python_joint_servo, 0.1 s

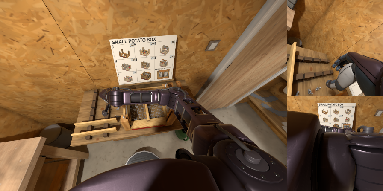R joints 57 14 -80 108 20 -69 49, 467 132 274, 23 9 -97, 72 65 23, 36, tips 12 15 105, 18 64 106, 3 64 105, -11 64 102, -23 66 92. Torso joints 923. Base. Head -11 54. Camera 125 -21 754, 57 -11 -81, -20 -98 0
arm.servo_j([0.997, 0.248, -1.389, 1.888, 0.347, -1.204, 0.849])
arm.gripper.move(0.036)
arm.move_thumb(0.012, 0.015, 0.105)
arm.move_index(0.018, 0.064, 0.106)
arm.move_middle(0.003, 0.064, 0.105)
arm.move_ring(-0.011, 0.064, 0.102)
arm.move_little(-0.023, 0.066, 0.092)
torso.move(0.923)
base.move(0.000, 0.000, 0.000)
head.move(-0.199, 0.950)

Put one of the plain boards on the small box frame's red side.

arm.servo_j([0.997, 0.245, -1.390, 1.886, 0.347, -1.206, 0.849])
arm.move_index(0.018, 0.064, 0.105)
base.move(-0.018, 0.039, -0.064)
